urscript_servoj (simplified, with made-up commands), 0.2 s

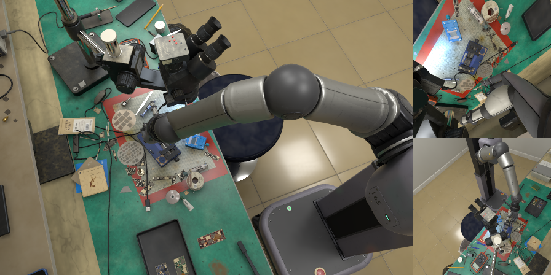R joints 129 10 -19 87 -41 -21 -60, 530 -439 193, 5 -91 -41, 38 40 -83, 53, tips 13 -6 104, 13 81 106, 5 37 63, -9 33 55. Torso joints 783. Camera 534 -1 1029, -14 -36 -92, -93 36 0
servoj([2.2545, 0.1784, -0.3310, 1.5126, -0.7195, -0.3742, -1.0411])
rq_move(89)
set_thumb([0.013, -0.006, 0.104])
set_index([0.013, 0.081, 0.106])
set_middle([0.005, 0.037, 0.063])
set_ring([-0.009, 0.033, 0.055])
set_torso([0.783])

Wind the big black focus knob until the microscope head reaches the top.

servoj([2.1818, 0.2712, -0.2114, 1.2465, -0.7804, -0.7663, -1.4413])
rq_move(88)
set_thumb([0.013, -0.007, 0.104])
set_index([0.013, 0.084, 0.105])
set_ring([-0.009, 0.033, 0.054])
